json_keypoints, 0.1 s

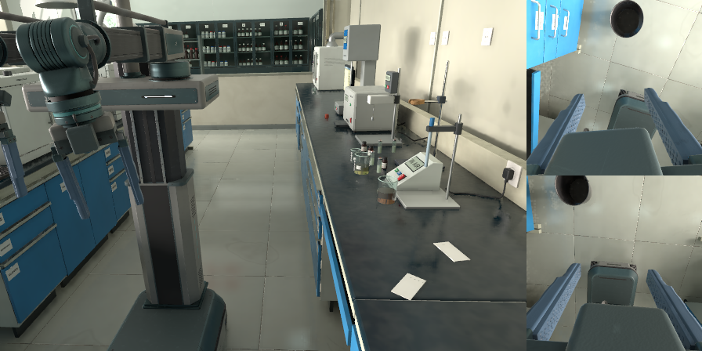R 718 37 1212, 0 0 -100, 0 -100 0, 80. L 780 280 1214, -6 12 -99, 35 -93 -13, 72. Camera 1281 556 1446, -94 -6 -35, -6 100 -3
{"right": {"points": [718.7, 37.5, 1332.3, 718.5, 87.4, 1212.3, 718.5, -12.6, 1212.3]}, "left": {"points": [787.3, 265.2, 1333.1, 796.1, 236.8, 1208.1, 764.2, 322.3, 1220.3]}}

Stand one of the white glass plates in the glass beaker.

{"right": {"points": [718.7, 37.5, 1332.3, 718.6, 87.5, 1212.3, 718.6, -12.5, 1212.3]}, "left": {"points": [782.4, 312.3, 1334.4, 794.0, 295.0, 1207.6, 747.4, 372.1, 1226.2]}}
